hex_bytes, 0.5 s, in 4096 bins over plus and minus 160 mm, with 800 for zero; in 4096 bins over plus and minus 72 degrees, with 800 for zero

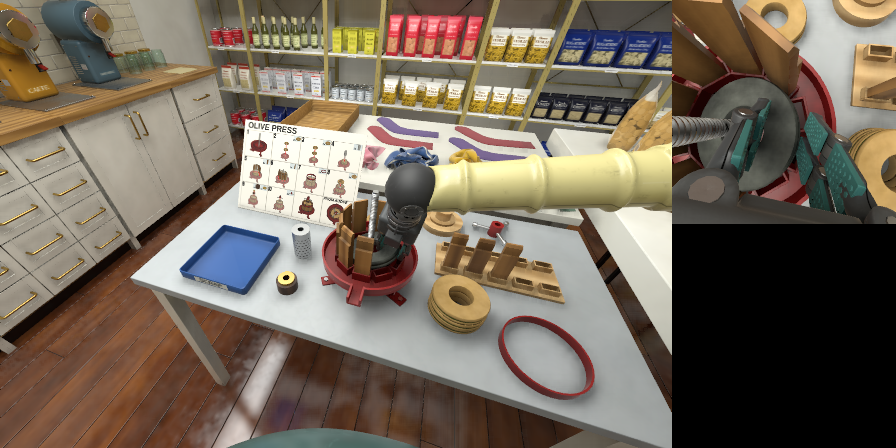R 137 458 473, 6 91 40, 88 14 -45, 40. Head 11 40. Camera 1353, 0 64 77, 100 0 0

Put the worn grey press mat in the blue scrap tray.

87278B71D800800800BA8800800
